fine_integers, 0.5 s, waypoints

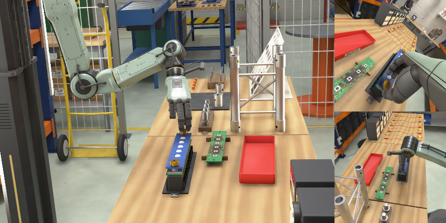R 500 -91 121, 0 0 -100, 8 -100 0, 42, tips 19 25 148, 31 86 149, 7 87 149, -13 51 73. Camera 617 -1909 736, -9 95 -30, 100 8 -6
50033,-9145,12068,-31379,-1246,-44,4221,1859,2537,14823,3077,8624,14912,747,8713,14945,-1341,5075,7284

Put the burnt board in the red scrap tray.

54560,-7230,12903,-29775,-10003,-157,6849,1895,1311,14873,3061,9992,14967,818,10080,14947,-1338,4826,7943
